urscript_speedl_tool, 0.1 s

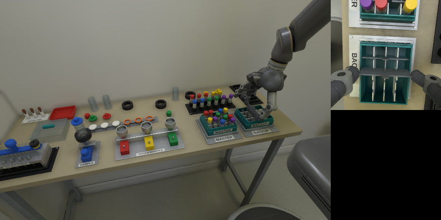R 356 478 599, -17 99 -3, -20 0 98, 82, tips 0 -55 176, 30 100 173, 0 50 178, -30 101 174. Base. Camera 554, -2 62 78, 100 4 0

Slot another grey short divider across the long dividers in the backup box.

speedl(in_tool([0.000, 0.001, 0.049, 0.00, 0.00, 0.00]), a=5)
rq_move(143)
set_thumb([0.000, 0.000, 0.000])
set_index([0.000, 0.000, 0.000])
set_middle([0.000, 0.000, 0.000])
set_ring([0.000, 0.000, 0.000])
set_base([0.000, 0.000, 0.00])
